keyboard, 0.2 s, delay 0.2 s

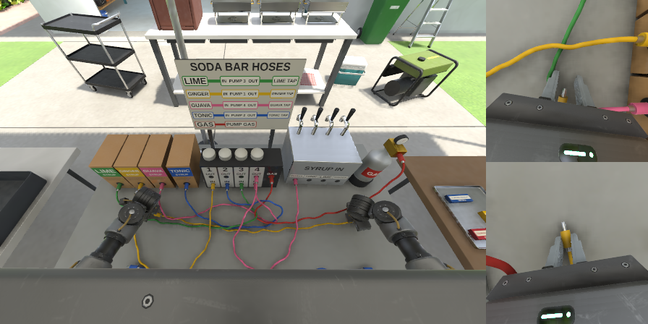R 512 808 251, 42 91 4, 9 0 -100, 16. L -441 806 292, -41 91 8, 21 0 98, 30. Base. Head 0 54. Camera 823, 0 81 58, 100 0 0

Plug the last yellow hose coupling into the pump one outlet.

R> x16 L> d16 s3
